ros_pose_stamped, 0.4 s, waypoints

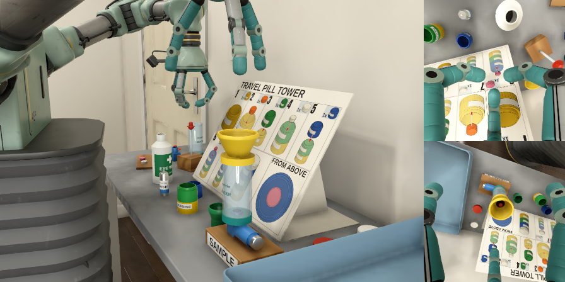R 402 -198 324, 0 0 -100, 0 100 0, 142, tips 0 -82 147, 71 41 147, -71 41 147. L 421 213 204, 0 0 -100, -46 89 0, 28, tips 0 22 133, 19 -11 133, -19 -11 133. Base. Camera 255 -763 340, 22 95 -22, 97 -22 0
right_pose: {position: {x: 0.4017, y: -0.1983, z: 0.3242}, orientation: {x: 0.000, y: -1.000, z: 0.001, w: 0.001}}
right_gripper: {position: 0.1421}
right_thumb: {thumb_x: 0.0000, thumb_y: -0.0818, thumb_z: 0.1467}
right_index: {index_x: 0.0707, index_y: 0.0408, index_z: 0.1467}
right_middle: {middle_x: -0.0707, middle_y: 0.0408, middle_z: 0.1467}
left_pose: {position: {x: 0.4215, y: 0.2131, z: 0.2038}, orientation: {x: -0.235, y: 0.972, z: -0.001, w: 0.002}}
left_gripper: {position: 0.0282}
left_thumb: {thumb_x: 0.0000, thumb_y: 0.0222, thumb_z: 0.1329}
left_index: {index_x: 0.0193, index_y: -0.0108, index_z: 0.1326}
left_middle: {middle_x: -0.0189, middle_y: -0.0112, middle_z: 0.1326}
base: {forward: 0.0000, left: 0.0000, turn_left: 0.000}

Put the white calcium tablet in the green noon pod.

right_pose: {position: {x: 0.4013, y: -0.2011, z: 0.3238}, orientation: {x: 0.000, y: -1.000, z: 0.001, w: 0.001}}
left_pose: {position: {x: 0.4211, y: 0.2105, z: 0.2044}, orientation: {x: -0.235, y: 0.972, z: 0.000, w: 0.002}}
left_gripper: {position: 0.0280}
left_thumb: {thumb_x: 0.0000, thumb_y: 0.0220, thumb_z: 0.1328}
left_index: {index_x: 0.0191, index_y: -0.0112, index_z: 0.1325}
left_middle: {middle_x: -0.0193, middle_y: -0.0116, middle_z: 0.1325}
base: {forward: 0.0118, left: -0.0623, turn_left: 0.216}
